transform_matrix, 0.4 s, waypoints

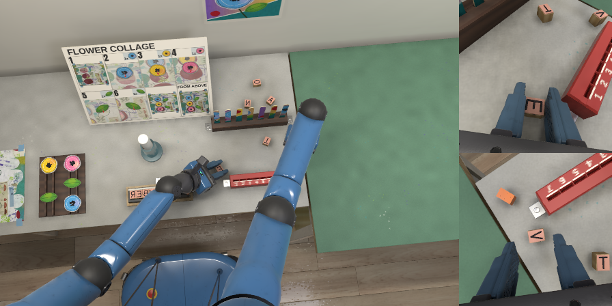R 492 -439 83, -32 12 -94, 37 93 0, 44. L 487 -205 32, 34 -69 -64, -89 -45 0, 26. Base. Camera 198 -206 1383, 24 -2 -97, -9 -100 0
right matrix: -0.875 0.367 -0.317 0.492 0.346 0.930 0.121 -0.439 0.340 -0.004 -0.941 0.083; gripper: 0.044
left matrix: 0.288 -0.893 0.345 0.487 -0.573 -0.449 -0.686 -0.205 0.768 0.000 -0.641 0.032; gripper: 0.026
base: 0.000 0.000 0.000

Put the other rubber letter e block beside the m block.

left matrix: 0.288 -0.893 0.344 0.485 -0.574 -0.449 -0.685 -0.205 0.767 0.000 -0.642 0.031; gripper: 0.014
